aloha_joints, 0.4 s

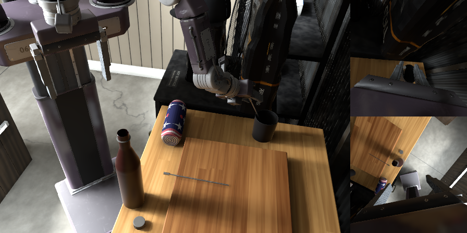R joints -19 28 88 0 64 19, 444 -55 418, 0 0 -100, 0 -100 0, 110. L joints 13 80 77 -84 50 7, 467 485 155, 0 78 -62, 81 37 46, 34. Torso joints 935. Camera 1013 -172 818, -62 39 -68, 53 85 0
[0.225, 1.399, 1.346, -1.467, 0.872, 0.120, 0.31, -0.333, 0.484, 1.537, -0.001, 1.120, 0.331, 1.00, 0.935]

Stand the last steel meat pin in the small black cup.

[0.137, 1.287, 1.527, -1.500, 0.883, 0.219, 0.25, -0.331, 0.483, 1.540, 0.000, 1.119, 0.330, 1.00, 0.935]
